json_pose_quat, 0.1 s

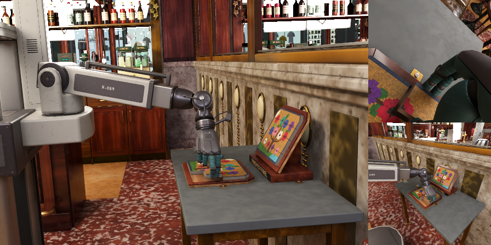R 537 -271 43, 2 17 -99, -8 -98 -17, 40, tips 15 17 122, 24 71 123, 6 71 123, -8 28 64, -17 31 56. Base. Camera 252 -1477 410, 16 97 -16, 99 -17 -4
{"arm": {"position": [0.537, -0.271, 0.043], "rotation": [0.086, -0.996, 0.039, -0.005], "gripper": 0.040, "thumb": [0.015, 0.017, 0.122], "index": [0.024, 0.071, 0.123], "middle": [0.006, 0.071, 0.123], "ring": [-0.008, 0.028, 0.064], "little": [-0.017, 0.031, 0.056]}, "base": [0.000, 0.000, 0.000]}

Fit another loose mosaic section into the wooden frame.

{"arm": {"position": [0.537, -0.271, 0.037], "rotation": [0.088, -0.995, 0.039, -0.004], "gripper": 0.025, "thumb": [0.017, 0.038, 0.117], "index": [0.023, 0.059, 0.120], "middle": [0.005, 0.062, 0.120], "little": [-0.017, 0.031, 0.057]}}
